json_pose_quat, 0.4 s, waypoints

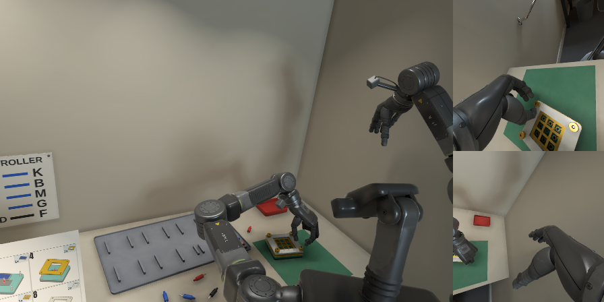R 545 -86 1294, 0 0 -100, 100 -1 0, 96, tips 15 -12 123, 21 106 124, 4 106 125, -13 107 122, -28 104 102. L 533 69 876, 0 -1 -100, 23 97 -1, 22, tips 15 -28 124, 24 -65 126, 7 -65 125, -10 -40 66, -21 -39 59. Base. Camera -459 280 1599, 92 8 -39, 14 -99 10
{"right": {"position": [0.545, -0.086, 1.294], "rotation": [0.001, 0.709, 0.705, 0.001], "gripper": 0.096, "thumb": [0.015, -0.012, 0.123], "index": [0.021, 0.106, 0.124], "middle": [0.004, 0.106, 0.125], "ring": [-0.013, 0.107, 0.122], "little": [-0.028, 0.104, 0.102]}, "left": {"position": [0.533, 0.069, 0.876], "rotation": [0.001, 0.116, 0.993, -0.006], "gripper": 0.022, "thumb": [0.015, -0.028, 0.124], "index": [0.024, -0.065, 0.126], "middle": [0.007, -0.065, 0.125], "ring": [-0.010, -0.040, 0.066], "little": [-0.021, -0.039, 0.059]}, "base": [0.000, 0.000, 0.000]}

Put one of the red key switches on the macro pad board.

{"right": {"position": [0.545, -0.086, 1.293]}, "left": {"position": [0.534, 0.069, 0.879], "gripper": 0.032, "thumb": [0.015, -0.015, 0.126], "index": [0.022, -0.080, 0.128], "middle": [0.005, -0.054, 0.115], "ring": [-0.010, -0.041, 0.065]}}
